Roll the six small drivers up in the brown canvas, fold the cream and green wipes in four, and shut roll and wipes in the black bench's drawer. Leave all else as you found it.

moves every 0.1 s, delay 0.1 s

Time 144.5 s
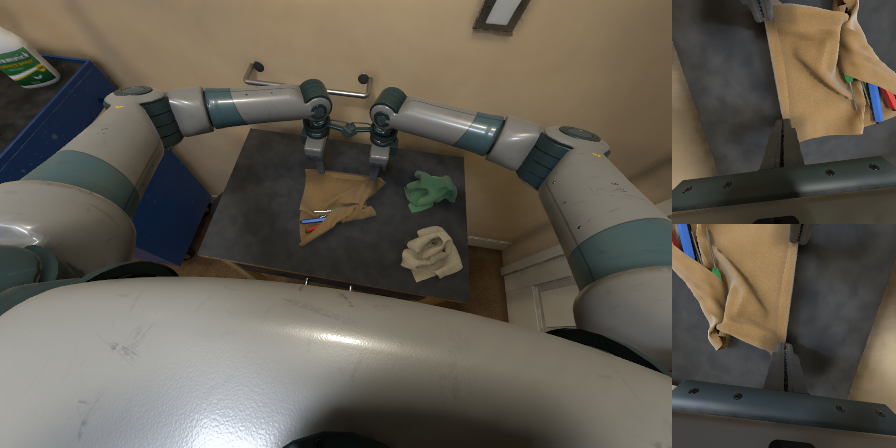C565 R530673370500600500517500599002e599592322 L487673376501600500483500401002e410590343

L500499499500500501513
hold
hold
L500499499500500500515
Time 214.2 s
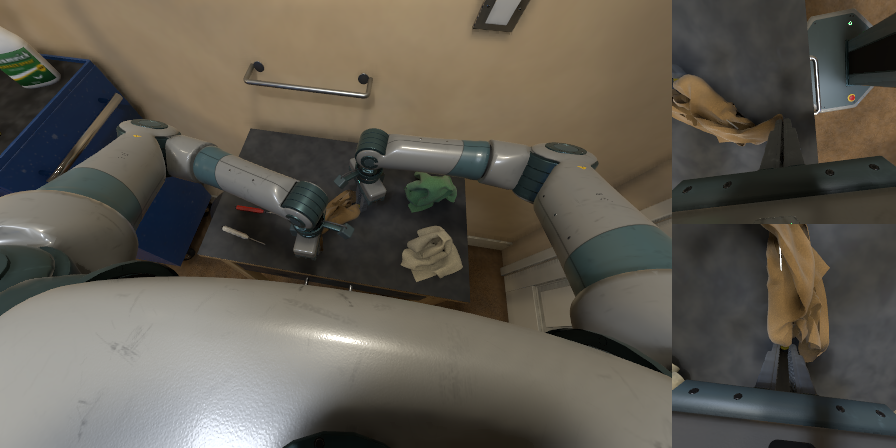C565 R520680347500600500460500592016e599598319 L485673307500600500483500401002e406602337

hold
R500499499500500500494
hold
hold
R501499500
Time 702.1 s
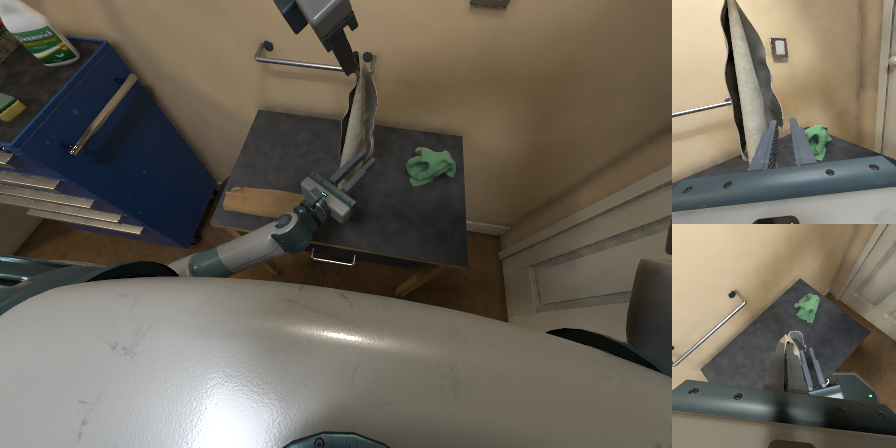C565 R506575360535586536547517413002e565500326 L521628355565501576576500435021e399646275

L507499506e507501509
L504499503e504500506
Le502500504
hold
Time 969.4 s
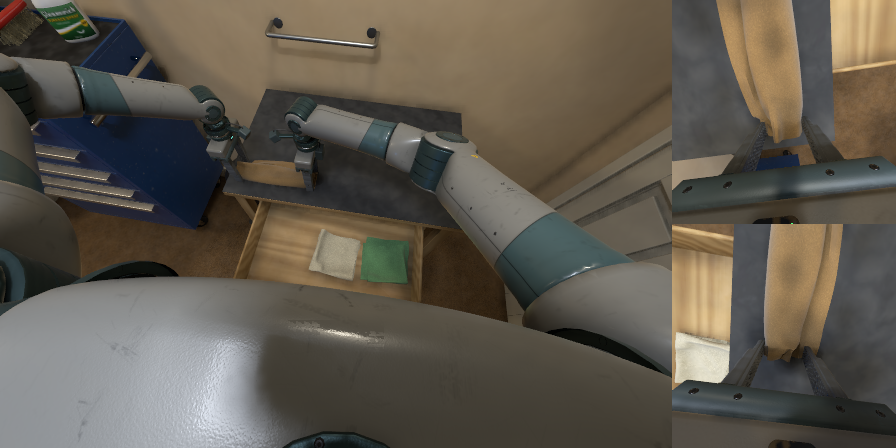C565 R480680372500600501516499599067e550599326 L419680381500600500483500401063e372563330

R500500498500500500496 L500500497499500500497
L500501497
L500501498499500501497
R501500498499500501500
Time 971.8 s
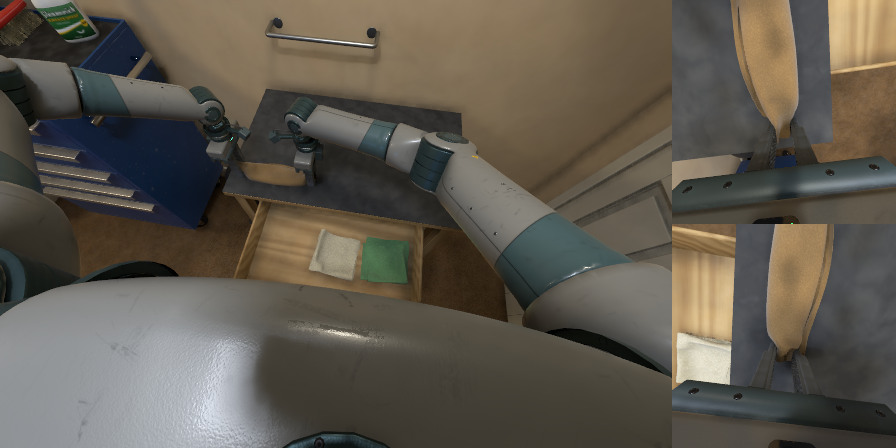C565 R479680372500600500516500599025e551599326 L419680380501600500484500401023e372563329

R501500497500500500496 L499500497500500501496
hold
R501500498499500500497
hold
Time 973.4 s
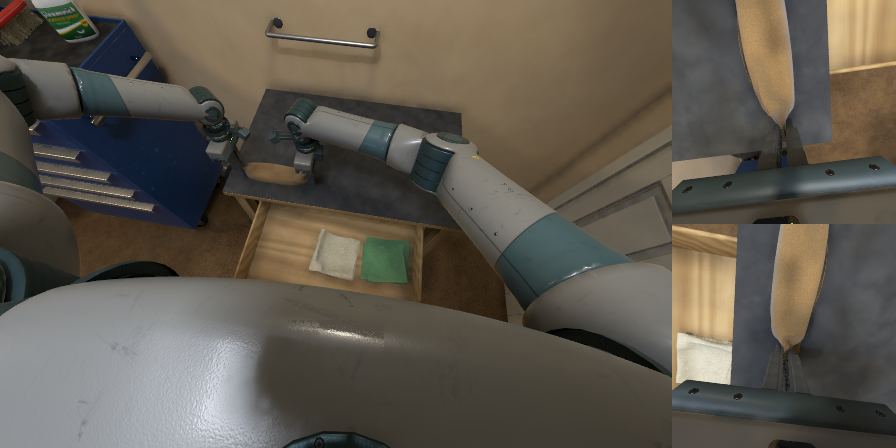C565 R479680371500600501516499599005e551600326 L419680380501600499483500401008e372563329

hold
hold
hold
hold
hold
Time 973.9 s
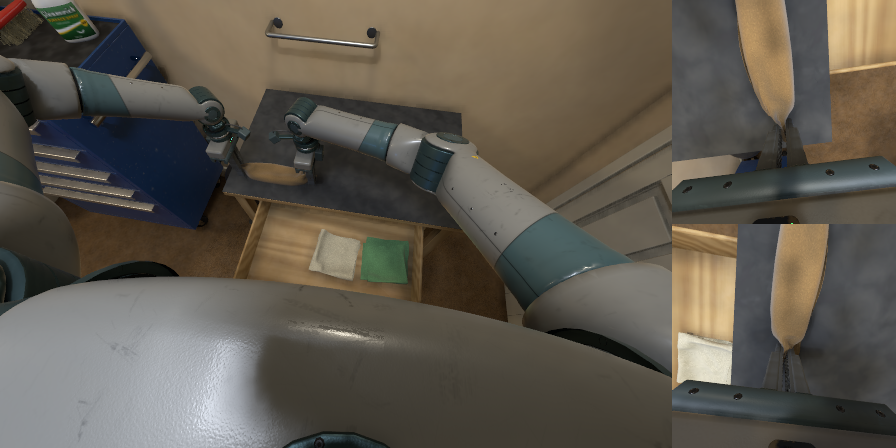C565 R479680371500600500516500599005e551600326 L419680380501600499483499401008e372563329

hold
hold
hold
hold
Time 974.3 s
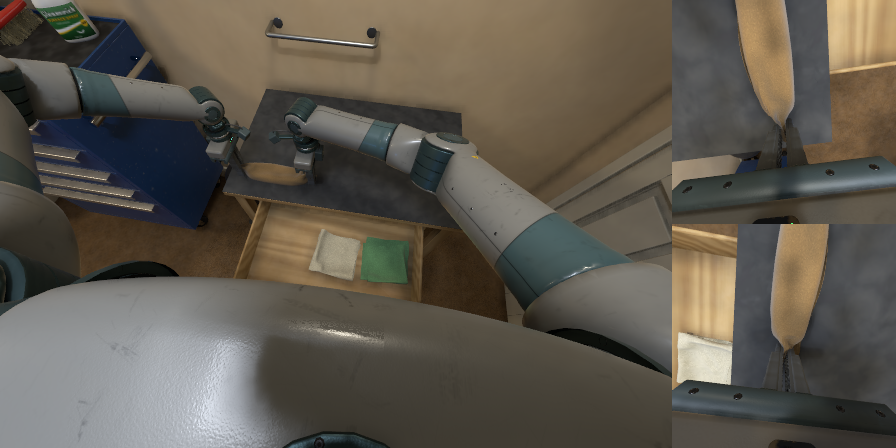C565 R479680371500600500516500599005e551600326 L419680380501600499483499401008e372563329

hold
hold
hold
hold
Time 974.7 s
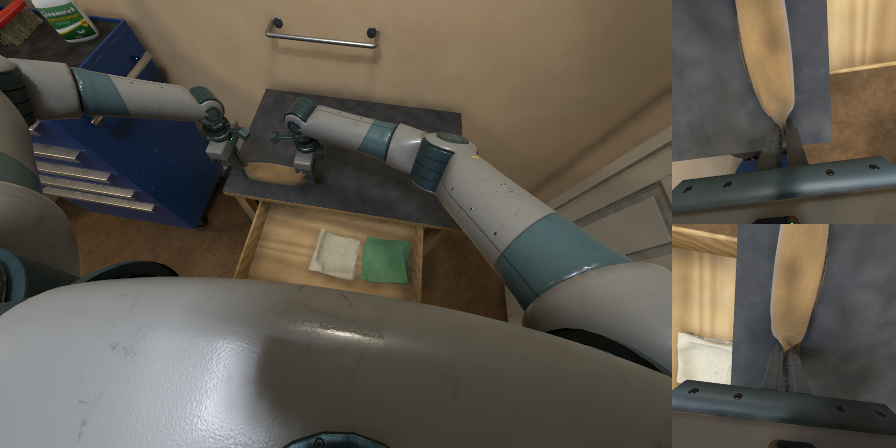C565 R479680371500600500516500599005e551600326 L419680380501600499483499401008e372563329

hold
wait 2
R501498498 L499499498
R501496498 L500496498
R501493498499501500500 L500494498
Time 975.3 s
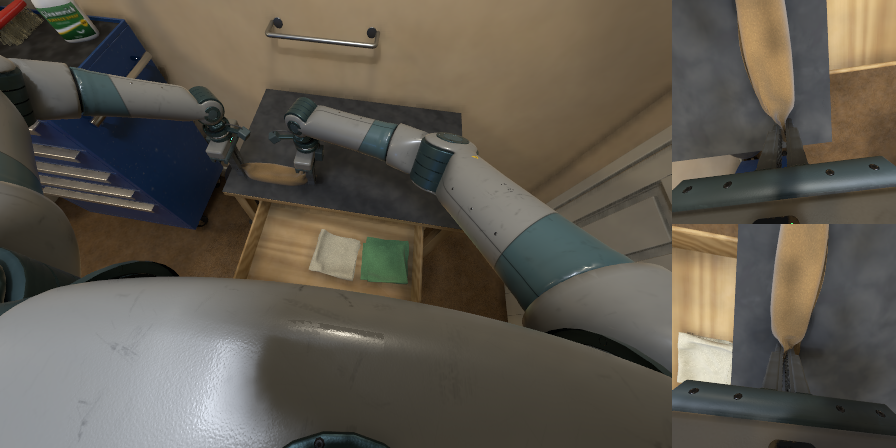C565 R479680371500600500516500599005e551600326 L419680380501600499483499401008e372563329

R501490498 L500490498499500501500
R501487498498500501500 L501487498
R501485498498500501500 L501485498
R501484499498500501500 L501484499498500500500
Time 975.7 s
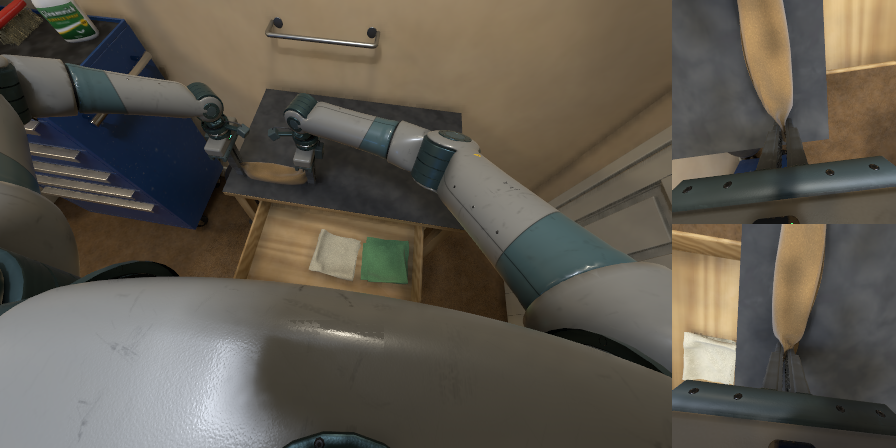C565 R480677370500600498517502599005e552599326 L419677379500600498483498401007e371562329

R501484498498500500500 L501483499
R501484498498500500500 L501483499498500501500
R501484497498500500500 L502484497498500501500
R502484495497500501500 L503485496498500501500e504493504
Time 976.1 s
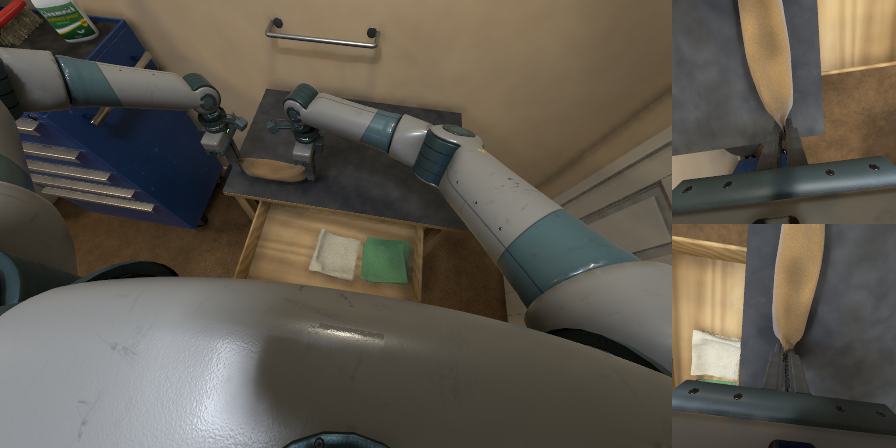C565 R480672370499600496517504599005e552597327 L419672379500600496483496401007e370560328

R504486492497500501500 L505487492497500501500e504493504
R506489488496500501500 L507488489496500501500
R508491486496500500500 L508490486496500501500
R509491485496500500500 L508491485496500501500
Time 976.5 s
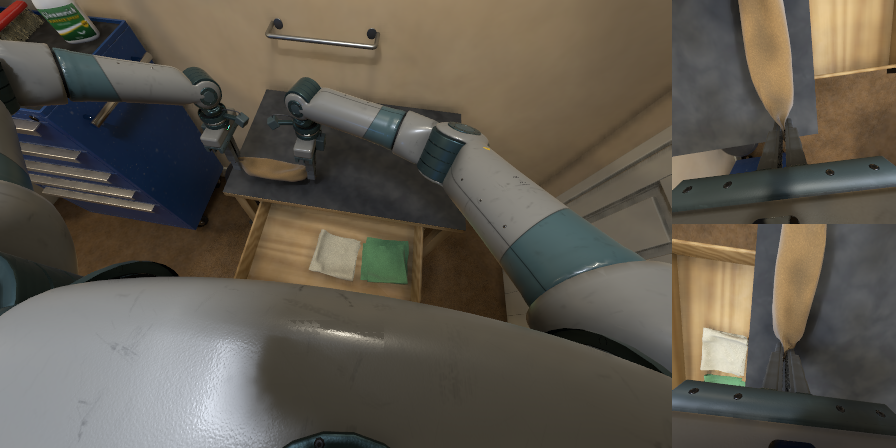C565 R481669368498600492517508598005e554596328 L421669377499600493484493402006e371558329

R508490485496500501500 L508491484496500501500
R508490484495500501500 L508491484496500501497
R508491484495500501500 L508490484496500501500
R509492484495500501500 L508491484495500500505
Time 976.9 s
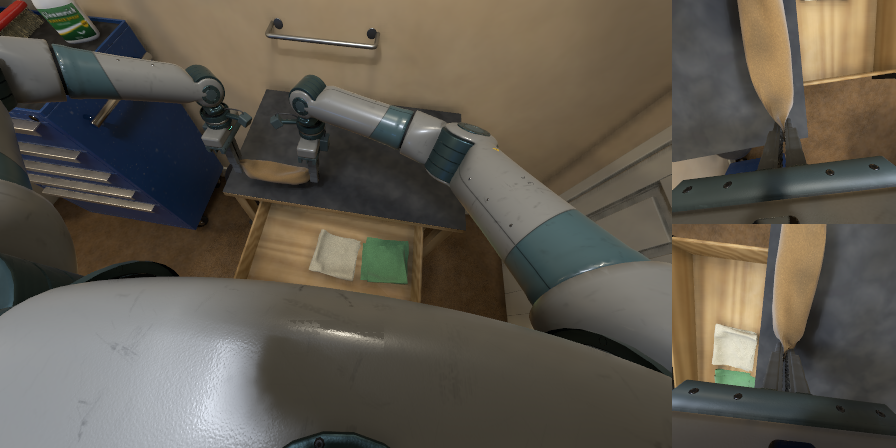C565 R483666362498599487517514598005e559596328 L424666371498599488484488402005e371556329

R511494481495500501500 L510493481495500500500
R512496477495500501500 L512496478495500501500
R513498475495500501500 L513498476495500501500
R514499474495500501500 L514499474495500501500e506501505
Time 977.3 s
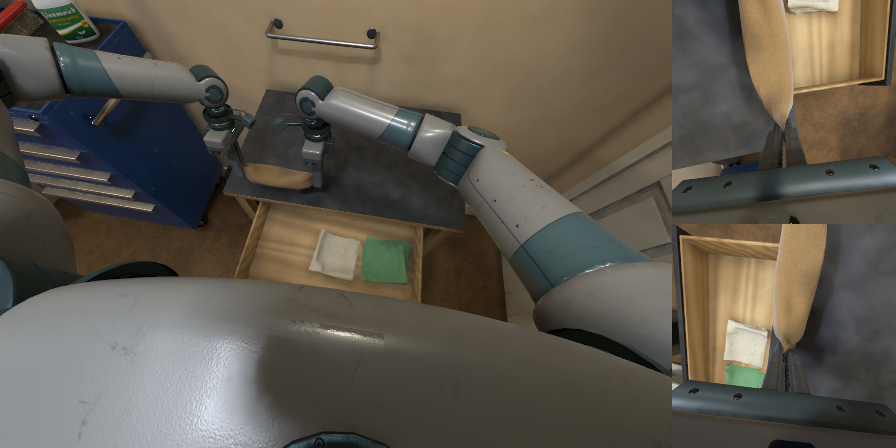C565 R487664356496598481516519597005e564598327 L427665365497598482484482403006e372556330

R514499474495500501500 L514499474495500501500e506501505
R514499474495500501500 L514499474495500501500e506501505
R514499474495500500500 L513499474495500501500e506501505
R513499474495500500500 L513499474495500501500
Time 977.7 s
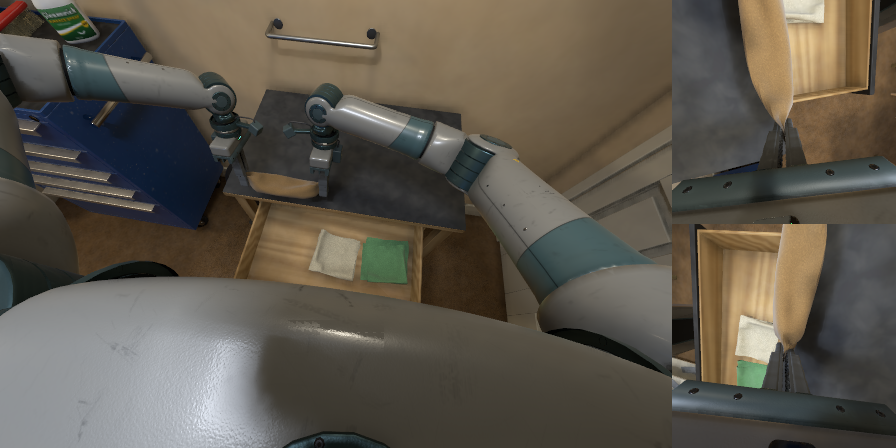C565 R492665347495597476517524596005e571601325 L431665357496597477484476404006e373556331

R512501473494500501500 L512501473495500501500
R511503473494500501500e514507494 L511503472494500501500
R510506472494500501500 L510506472494500501500
R509508471494500501500 L509507472494500501500
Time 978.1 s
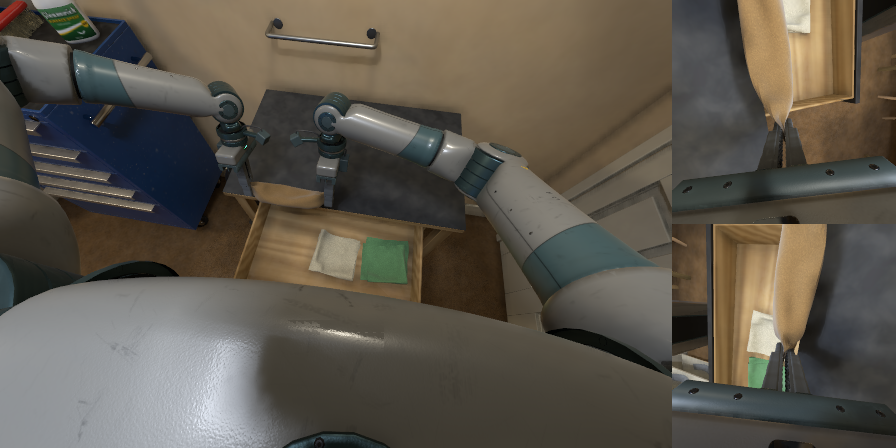C565 R495666339495595470516530594005e576604323 L435666348495595471484470406006e375557332

R509509471494500501500 L509508472495500501500
R509508472494500501500 L509508472495500501500
R508508473495500501500 L509508472495500501500
R507507474495500501500 L508507475495500500500e506506504
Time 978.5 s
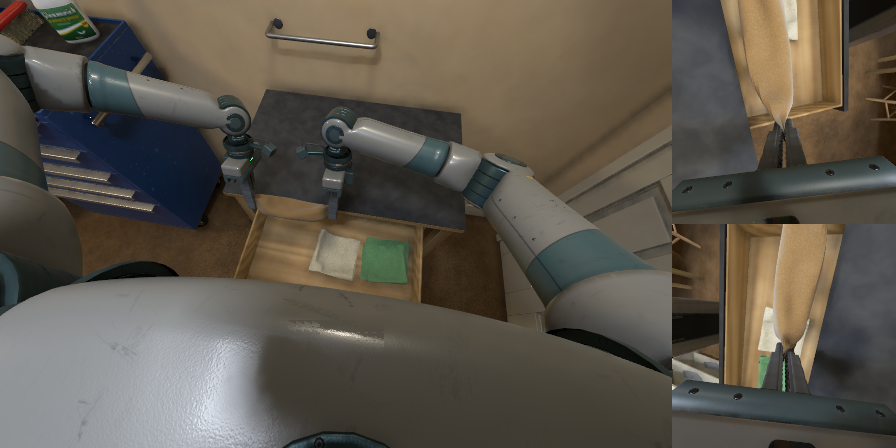C565 R498669329494593464516536592005e580608319 L438669339494593465485465408006e376560333

R507506478496500501500 L506506478495500500500
R506505482496500501500 L505505482496500500500
R504503487 L504503487
R503501492498500500500 L503502491
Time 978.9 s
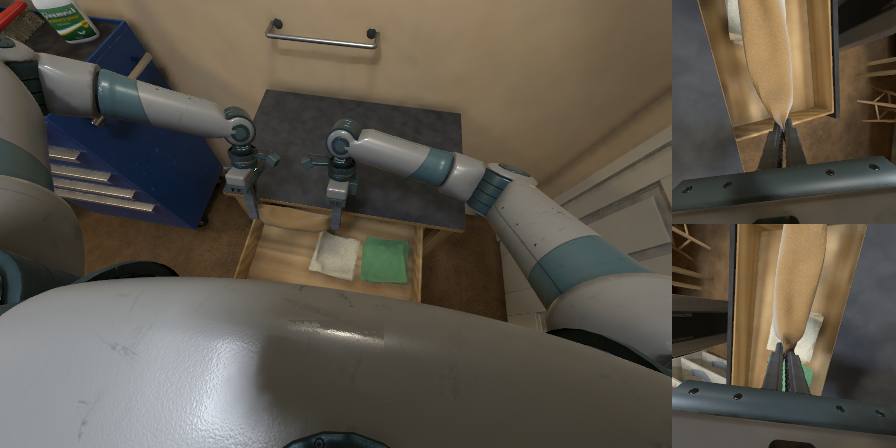C565 R500671323493591460516540590005e583611316 L440671333494592461485460410006e378562334

R502500495
hold
hold
hold
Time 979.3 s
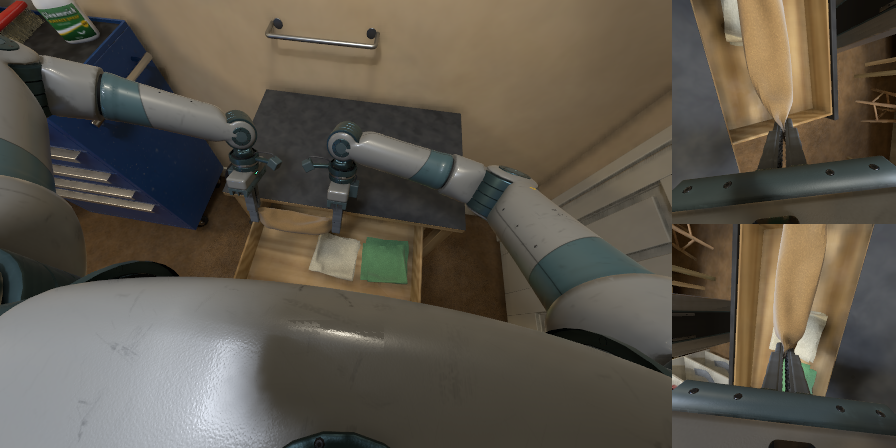C565 R500671322493591459516541590005e583612316 L440672331494592460485460410006e378562334

hold
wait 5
R500500498 L501499498499500501500
R500501496 L500500496
R500503493499500501500 L500502494498500501500
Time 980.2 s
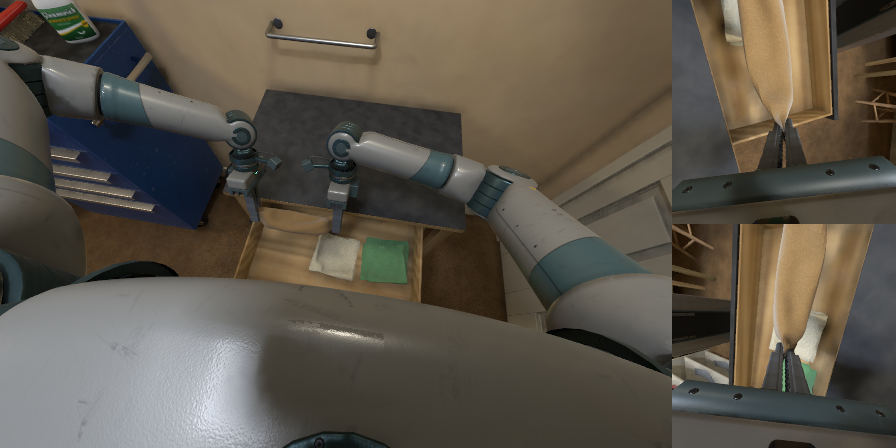C565 R500671322493591459516541590005e583612316 L440672332493592460485460410006e378562334

R500504491498500501500 L499504491498500500500
R500507488497500501500 L499507487497500500500
R499508485496500501500 L499509484497500500500
R499510483496500501500 L499510482496500501500
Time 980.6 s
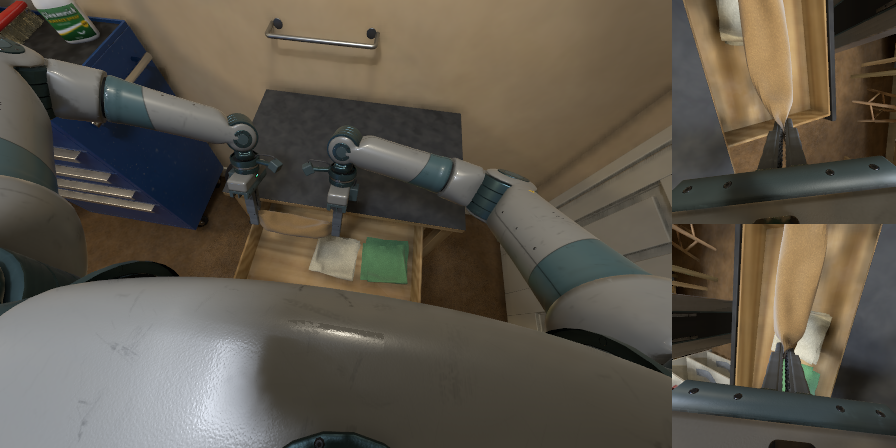C565 R499673319492590457515544589005e583614314 L440674328493590458485457411006e378565334

R499511481496500501500 L499511482496500501500
R499512481496500501500 L499511481495500501500
R499511481495500501500 L499511481495500501500
R499511481495500500500 L499511481495500501500
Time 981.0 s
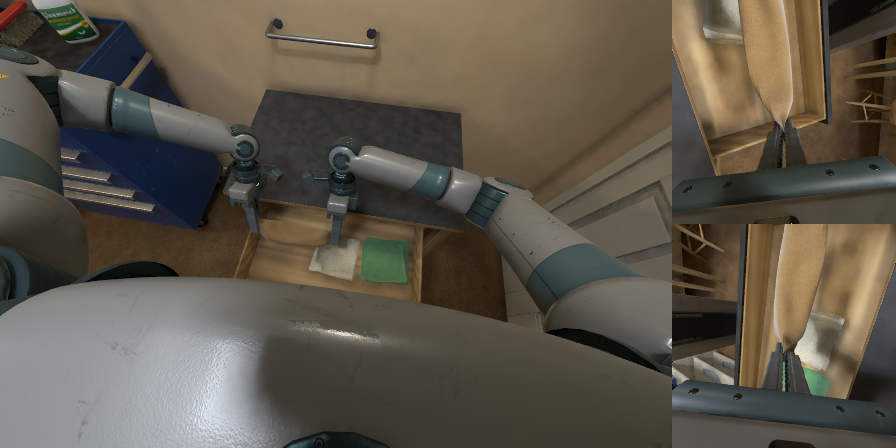C565 R499677313491588453515548586005e583618311 L439678323492588453485452413006e379568334

R499511481495500500500 L499511481496500501500
R499512481496500501500 L498512481496500501500
R498513482496500501500 L498512482496500501500e505510501
R498514482496500501500 L498513482496500501500e506511501
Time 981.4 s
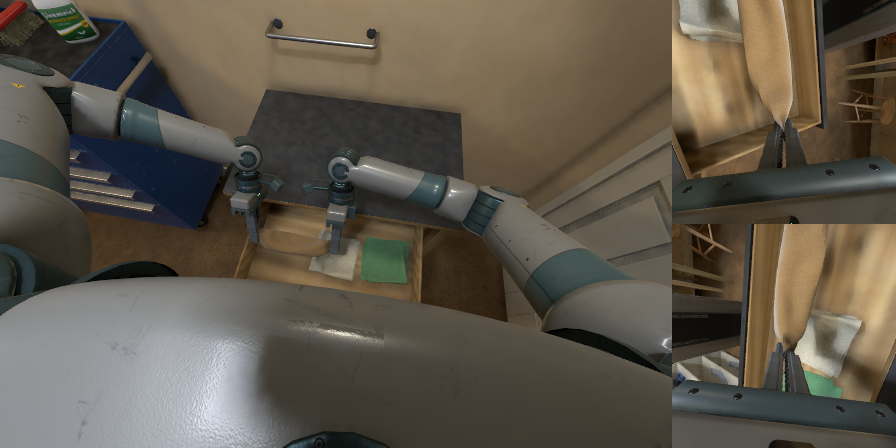C565 R498682307491585448515553584005e583621308 L438682317491585449486448416006e380572334

R498514483496500501500 L499514483496500500500e506511501
R498514483496500501500 L498515483496500500500
R499514483496500501500 L498515483496500501500
R499514483496500501500 L498514484496500501500
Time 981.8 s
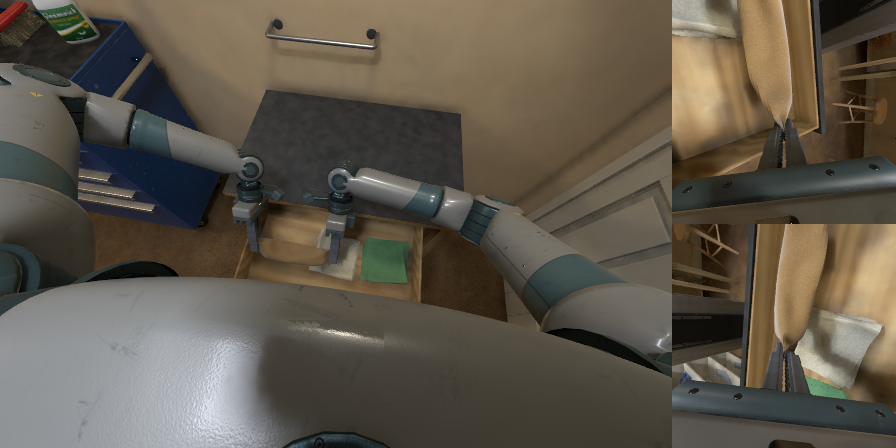C565 R497687302490582444514557581005e582625305 L438688311491583444486443419006e382576334

R498515483496500501500 L498514484496500501500
R498515483496500501500 L498514484496500501500
R498514484497500501500 L498514484497500501500
R498514485497500501500 L498514485497500501500e502518495
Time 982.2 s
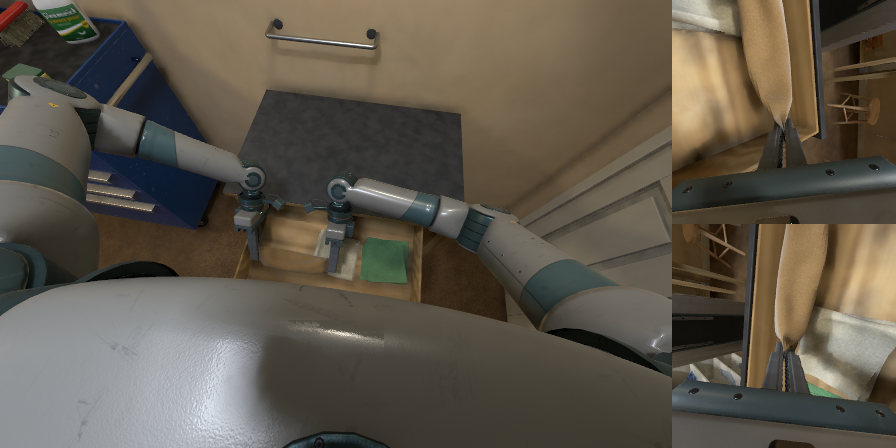C565 R497692296489579440514561578005e581628302 L437693306490580440487439421006e383581334

R499515487497500501500 L499514486497500500500e499521491
R499515489 L499515488497500500500e500521491
R499515490498500500500 L499515490
R499515491498500500500 L499515492499500500500
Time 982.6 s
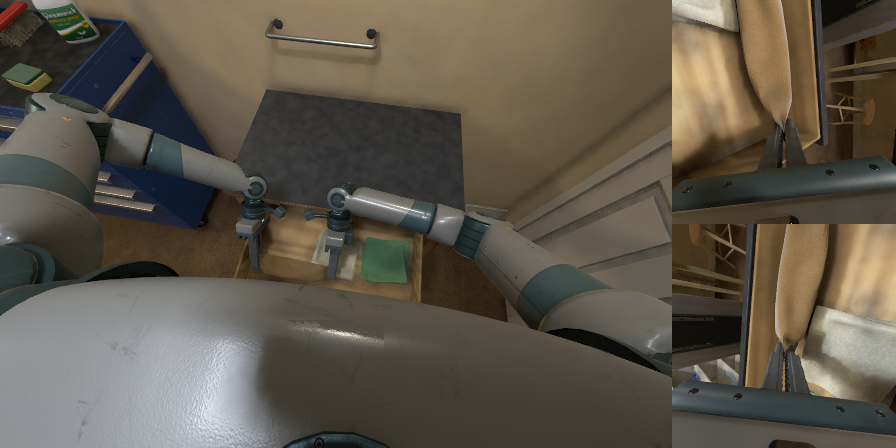C565 R496697293489577437513564576005e580630300 L436697302490578438487437424006e383586332

R500515492 L499515493499500501500
R500515492 L499515492498500501500
R500515492499500501500 L500515492
R500514493498500501500 L500514493499500500500
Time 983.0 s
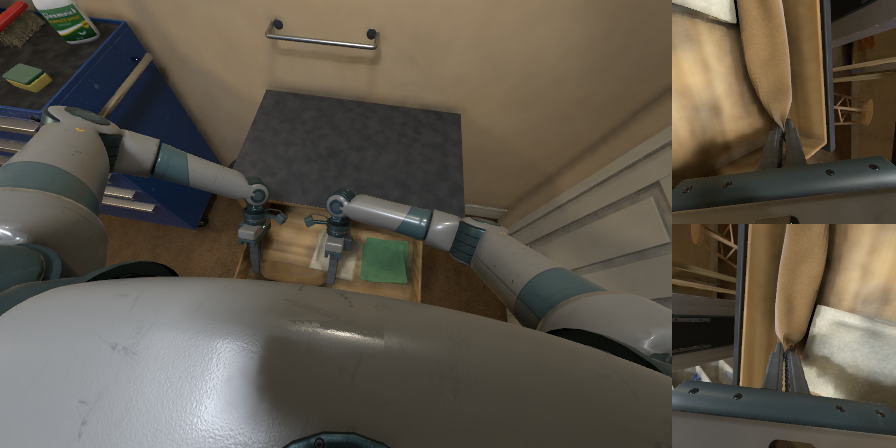C565 R496703290489576436513565575005e578633297 L436704299489576436487435425006e385592330

R500513493 L500513493499500500500
R499511494499500500500 L499511494499500500500
R500510495 L500510494
R500507496 L500507496
